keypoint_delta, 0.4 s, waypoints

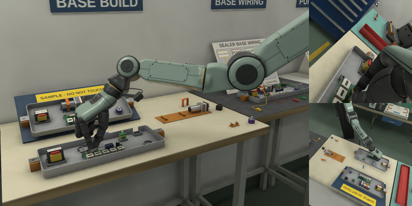R -203 390 793, -11 99 4, -88 -7 -47, 0, tips 20 46 149, 23 63 151, 8 52 90, -13 48 80. Base. Camera 439, -1 31 95, 100 2 0

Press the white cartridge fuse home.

R500514500504499503496499498t500509497i501491497m500500496r500500497 B500500500
